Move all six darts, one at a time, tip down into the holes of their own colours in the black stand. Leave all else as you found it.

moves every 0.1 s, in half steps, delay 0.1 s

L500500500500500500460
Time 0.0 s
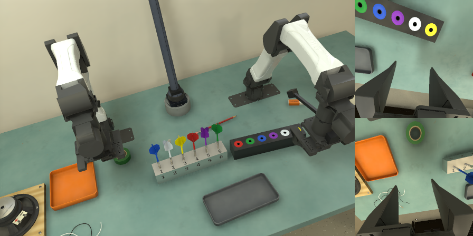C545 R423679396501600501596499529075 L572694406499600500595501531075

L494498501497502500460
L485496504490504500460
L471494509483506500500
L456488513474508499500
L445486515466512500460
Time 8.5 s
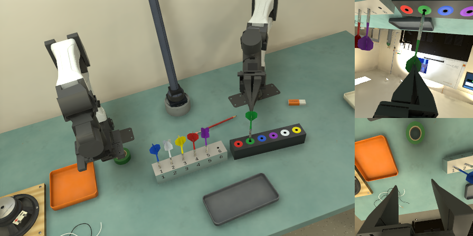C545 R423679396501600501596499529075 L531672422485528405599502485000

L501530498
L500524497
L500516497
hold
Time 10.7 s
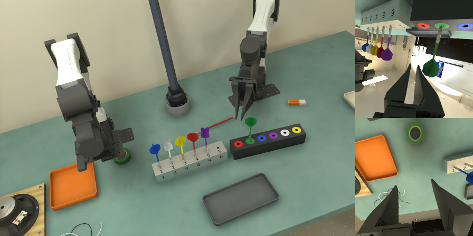C545 R423679396501600501596499529075 L520678424461527412592501460014

L425484492494534501500
L432492489497530500500
L444486483496526499500
L457486477496520499500
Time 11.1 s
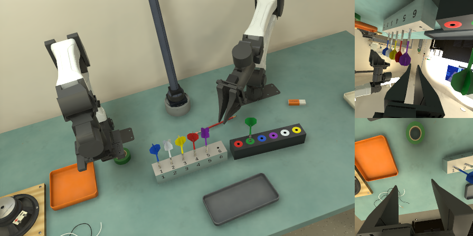C545 R423679396501600501596499529075 L506678422443527422581501441014

L467488477494514501500
L476490486
L483488493496506502500
hold
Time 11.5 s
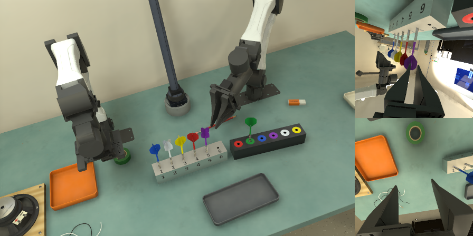C545 R423679396501600501596499529075 L501679419437527427576500435014

L491486496
hold
hold
L486482488494502501500
L481482482
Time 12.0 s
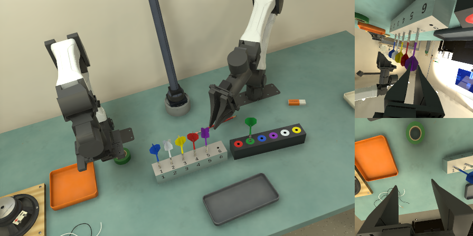C545 R423679396501600501596499529075 L500679419437528428575500434014

L476480478
L477480477495500504500
L482482477
L485484482
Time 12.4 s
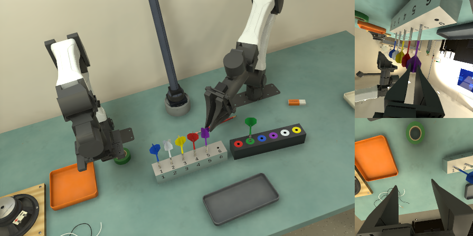C545 R423679396501600501596499529075 L496678416436527428574500433014

hold
hold
L496486492
L496486492496498502486
hold
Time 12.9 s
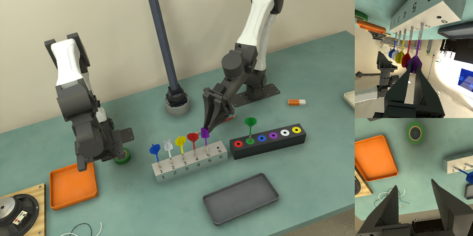C545 R423679396501600501596499529075 L495678415436527428574500433014

hold
hold
L496476495498498503500
L498462499
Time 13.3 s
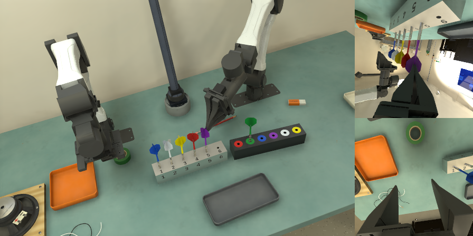C545 R423679396501600501596499529075 L495678415436527428575500433000

L500444503
L503428507
L503422507
L502430504499500502500
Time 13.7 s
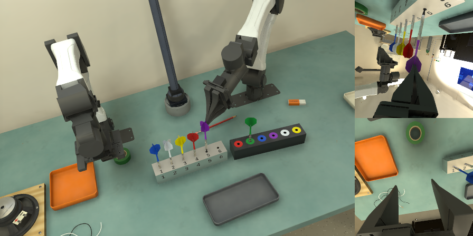C545 R423679396501600501596499529075 L496669415436527428575500434000

L502448504
L502468504
L500482503
hold
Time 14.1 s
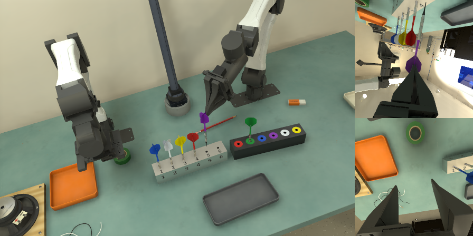C545 R423679396501600501596499529075 L496663416436527428575500434000

hold
L518496510500496500500
L538502519503490500500
L561502528503482500500
L582508533504474501500
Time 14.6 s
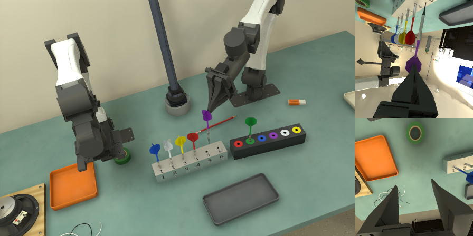C545 R423679396501600501596499529075 L500661418438527426577500436000

L601514541506466499500
L610516548506464499500
L609514550504464498500
L604512546502466497500
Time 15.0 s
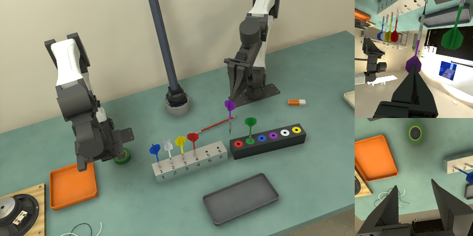C545 R423679396501600501596499529075 L519661426456527415589501454000

L601502527500468497500
L599494506498470496500
L590494487498472496500
L579496478500474497500
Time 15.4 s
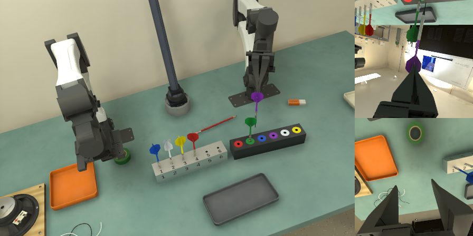C545 R423679396501600501596499529075 L540661429477527407597498476000

L563506476500476500500
L550516481500478500500
L527524490499484502500
L513528495497488500500
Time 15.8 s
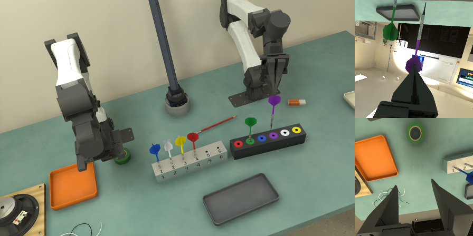C545 R423679396501600501596499529075 L550663426490529405599498489000

L506522499497492500500
hold
L504500498
hold
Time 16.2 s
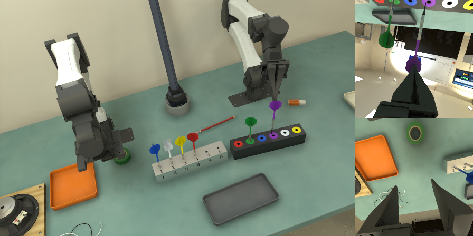C545 R423679396501600501596499529075 L551667426493529405600499493000

L503498495
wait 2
L503490495496500499500
L506484492495502497500
L506480492
L507480493
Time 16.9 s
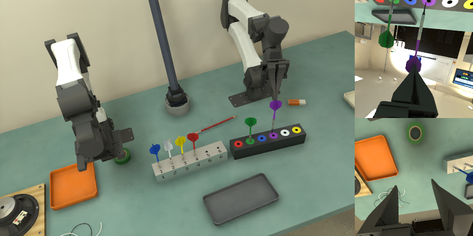C545 R423679396501600501596499529075 L552668426493529405600499492000

hold
L503478495
hold
hold
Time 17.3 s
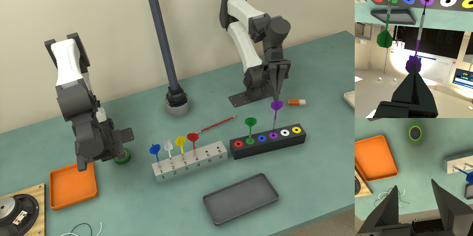C545 R423679396501600501596499529075 L552667425493530405600499493000

L501492496
L502502497
L502510497497500498500
L500518497
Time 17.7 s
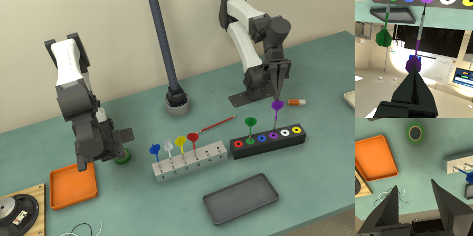C545 R423679396501600501596499529075 L553667425494528404600498493000

L500524497
L500532497
L501534496
L502534494496500499500
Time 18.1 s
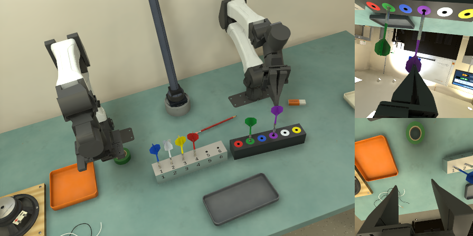C545 R423679396501600501596499529075 L553673425494529405600498493000

L502528494
L501522496
hold
hold
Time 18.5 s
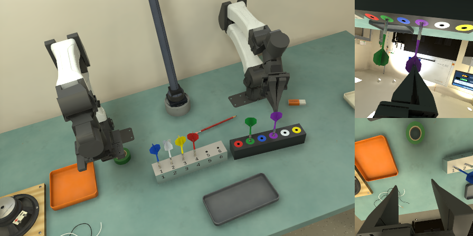C545 R423679396501600501596499529075 L553678425494529405600499493000

L502500494
hold
L502498494496500499514
hold
L501498496
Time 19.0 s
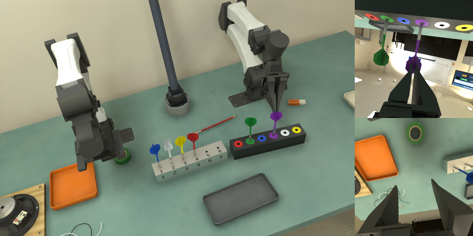C545 R423679396501600501596499529075 L553679425494529405600499493014

hold
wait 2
L500480503
L499462512
L490448518
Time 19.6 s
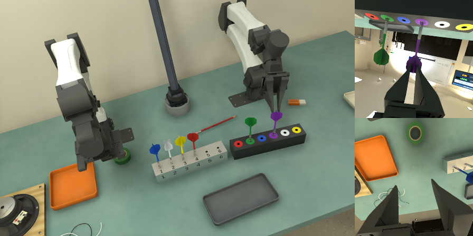C545 R423679396501600501596499529075 L553677426494529404600499493014

L476446517497500500500
L452468505499498504500
L427496493501498508500
L402512487501500508500
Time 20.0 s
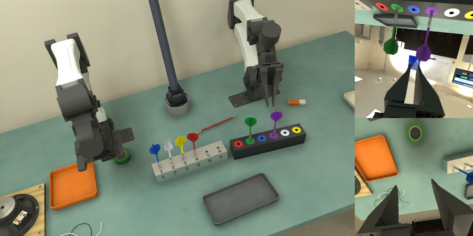C545 R423679396501600501596499529075 L546671427494529404600501494014

L389514483503500507500
L381510485501502506500
L380502487498502506500
L378494485497502508500
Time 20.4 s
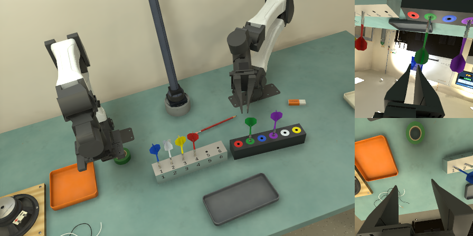C545 R423679396501600501596499529075 L524674425493531405600505494014

L374492485
L374498487
L381504492497500505500
L395506492
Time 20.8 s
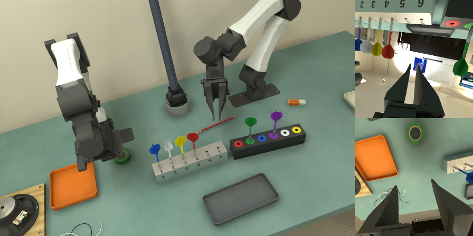C545 R423679396501600501596499529075 L501676423491531405599507493014

L410506488
L432502482498500503500
L454500475
L472498480499500502500
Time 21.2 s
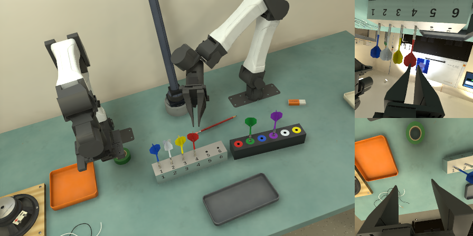C545 R423679396501600501596499529075 L486678421491530405599507493014

L485500490
L493498493
hold
hold
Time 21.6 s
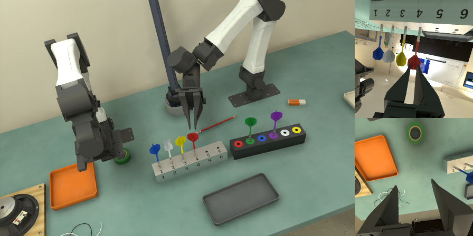C545 R423679396501600501596499529075 L485679419491530405599507493014

hold
L494494484499500504500
L496490471499498504500
L494490464498498503500
L491488464
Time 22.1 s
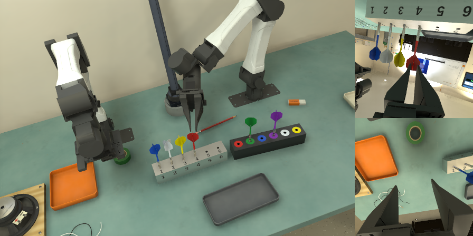C545 R423679396501600501596499529075 L485679416492530405600508494014

L490490473
L491490479
hold
hold
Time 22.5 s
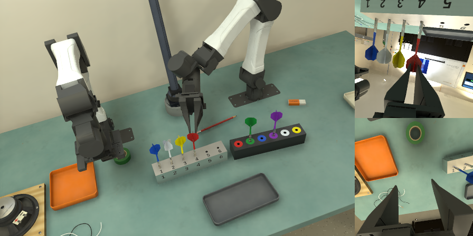C545 R423679396501600501596499529075 L485678412492530405600508494014

L492492494
L492492494499502502486
hold
hold
hold
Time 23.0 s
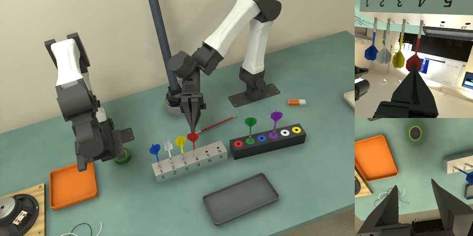C545 R423679396501600501596499529075 L485678412492530405600507494000

L493484495
L498470499
L500452500
L500428500
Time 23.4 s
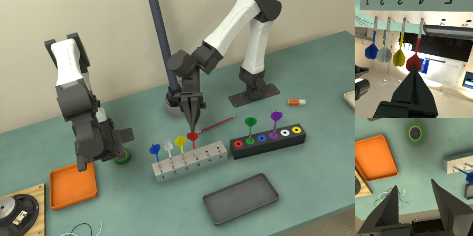C545 R423679396501600501596499529075 L485676412492530405600507494000

L501420498
L504426501
L504448501
L504468501
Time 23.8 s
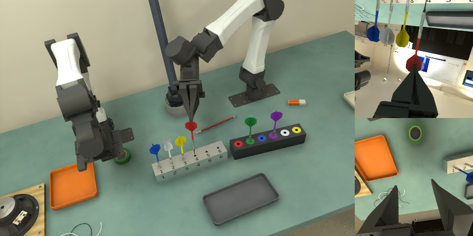C545 R423679396501600501596499529075 L485665412492530405600508494000

hold
L502486501
hold
L510488502500502500500
L525494506501502498500
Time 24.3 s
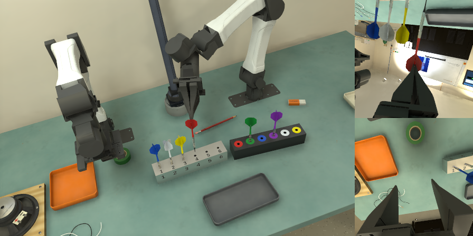C545 R423679396501600501596499529075 L485664412492530405600508494000

L550496513501506496500
L575498521501510496500
L593500524501512496500
L601504527501514496500
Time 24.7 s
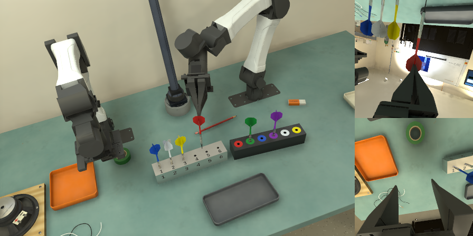C545 R423679396501600501596499529075 L493662414490529405599507491000

L598510527500516493500
L594512527500516493500
L580516522502514494500
L562522516503510495500
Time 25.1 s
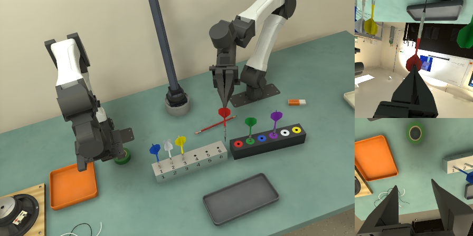C545 R423679396501600501596499529075 L513660418482527405598505483000

L536528511502510497500
L517530504500508497500
L504526501497506500500
L500514497
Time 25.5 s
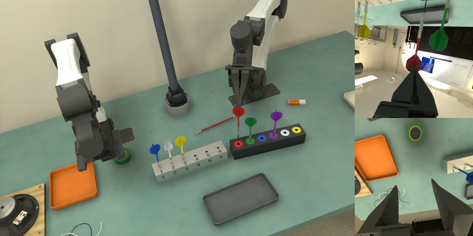C545 R423679396501600501596499529075 L521664420478528407597502478000

hold
hold
hold
L498498499497500500500
L501500498496500499500
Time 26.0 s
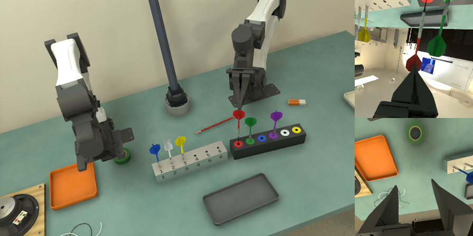C545 R423679396501600501596499529075 L521666420477527407597503477000

L503506500
L502512501
L500522500
L498530499496500502500
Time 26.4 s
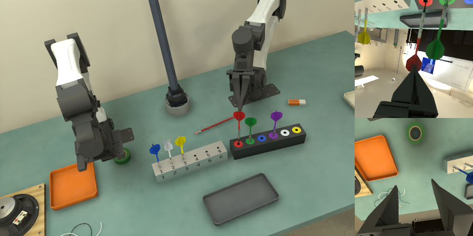C545 R423679396501600501596499529075 L522668420477527407597502477000

L498536499
L498536499
L498530499
L498524499
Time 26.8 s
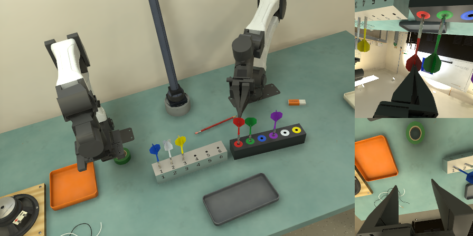C545 R423679396501600501596499529075 L521675420477526406597503477000

L500514500
L501506498
hold
hold
L500504500500498500514
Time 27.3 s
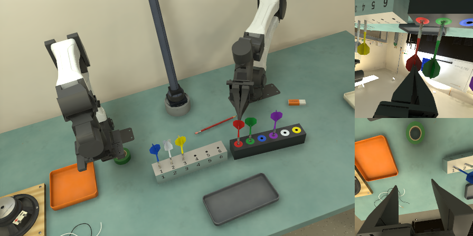C545 R423679396501600501596499529075 L521677420477526406597503477000

hold
hold
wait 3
L505508513
L508508527503496500500
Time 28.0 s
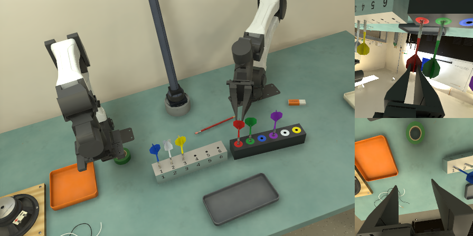C545 R423679396501600501596499529075 L521677420477526406597503477014

L501500533503492502500
L488492524502490504500
L464488502501486506500
L442488481500480507500
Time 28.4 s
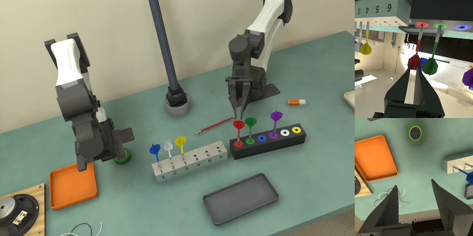C545 R423679396501600501596499529075 L521678425480527406598504481014

L416494473501474506500
L401496477502470504500
L388496482503466502500
L385494486502466501500
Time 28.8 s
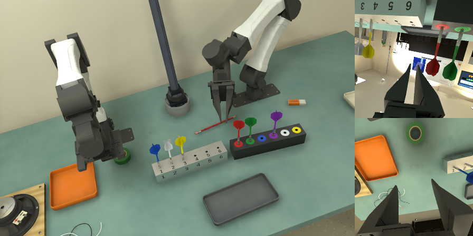C545 R423679396501600501596499529075 L506678422494530405600507496014

L385494490500468500500
L388500492501468498500
L401504491501472498500
L423504488500478497500
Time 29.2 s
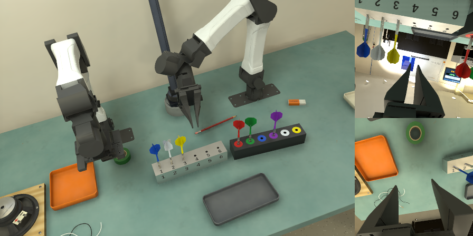C545 R423679396501600501596499529075 L483678419515534407598509519014

L451504480498484496500
L471506475496488495500
L487510484498494496500
L498510489
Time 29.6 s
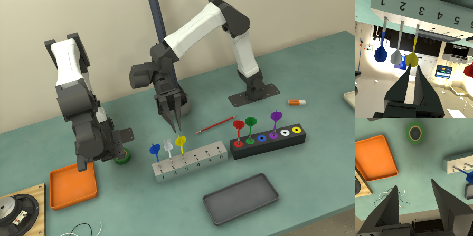C545 R423679396501600501596499529075 L472680416526534410595509531014

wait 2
L502506494
hold
L503504492
L506500485498498499500
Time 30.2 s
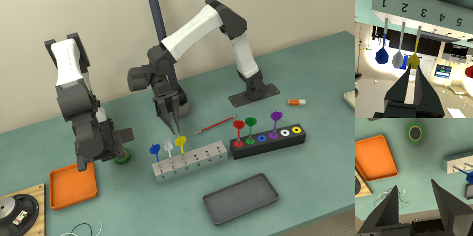C545 R423679396501600501596499529075 L472680416527534410595509531014

L509498477497498500500
L510500472499498502500
L511500474
L509498477
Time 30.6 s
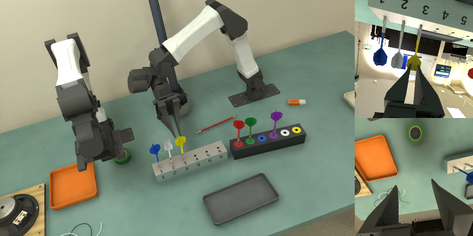C545 R423679396501600501596499529075 L473681412528533410594509532014

L507498483
L504496491
hold
hold
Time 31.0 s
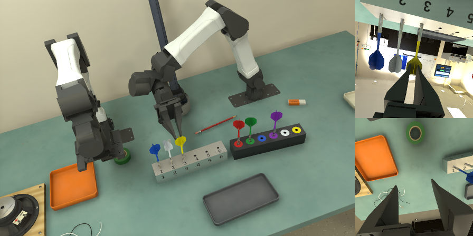C545 R423679396501600501596499529075 L474681409528533410594508533014

L503494500500502503486
hold
hold
hold
